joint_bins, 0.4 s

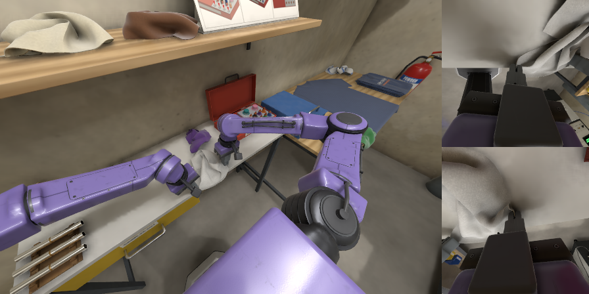R joints 106 80 67 123 -60 -95 75, 414 -310 14, 1 7 -100, -7 -100 -7, 2. L joints 106 6 72 100 86 63 -107, 386 -132 29, 0 -31 -95, 0 -95 31, 2. Torso joints 672. Base. Head -38 48. Camera 111 -48 556, 53 -41 -74, -62 -79 0

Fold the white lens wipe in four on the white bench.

135 129 131 130 137 118 133 1 132 130 132 130 131 132 127 1 128 128 128 128 128 128
